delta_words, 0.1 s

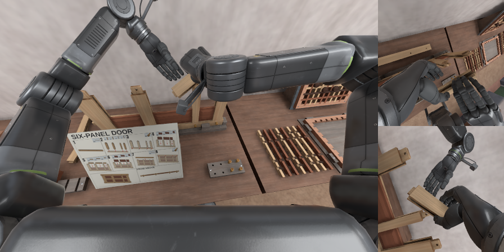R 21 257 389, 16 77 62, -65 -39 66, 31, tips 15 23 124, 21 68 125, 4 68 125, -12 70 121, -28 66 109. L -39 254 420, 65 39 -66, -16 -77 -62, 48, tips 15 -15 125, 21 -78 125, 4 -78 126, -12 -79 121, -27 -81 109. Base. Head 0 55. Camera 671, 0 82 57, 100 0 0

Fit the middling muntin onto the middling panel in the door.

R right 0 close 15t498522494i500487496m500494498r500497499l501498499 L right 2 near 1 tipaway 0 close 1t500500500i500500500r500500500l500500500 B500500500
